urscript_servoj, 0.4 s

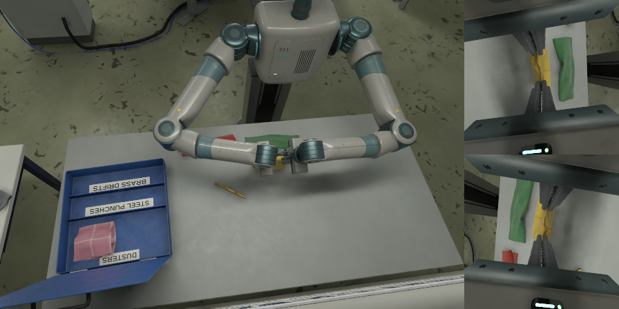R joints 75 41 -79 116 101 -93 -14, 452 -147 973, -34 15 -93, 94 1 -34, 3. L joints 78 13 -83 101 99 -92 0, 454 -57 976, -33 -9 -94, -94 0 33, 4. Torso joints 757. Base. Camera 939 -376 2045, -45 8 -89, 12 99 4
servoj([1.3066, 0.7171, -1.3788, 2.0160, 1.7699, -1.6155, -0.2518]) # right
rq_move(248) # right
servoj([1.3661, 0.2189, -1.4497, 1.7681, 1.7236, -1.5999, -0.0005]) # left
rq_move(247) # left
set_torso([0.757])
set_base([0.000, 0.000, 0.0000])

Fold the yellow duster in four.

servoj([1.2971, 0.6794, -1.4061, 1.8668, 1.7764, -1.6211, -0.3628]) # right
rq_move(255) # right
servoj([1.3410, 0.1996, -1.4568, 1.6174, 1.7309, -1.6162, -0.1297]) # left
rq_move(255) # left
set_base([0.000, 0.000, 0.0002])
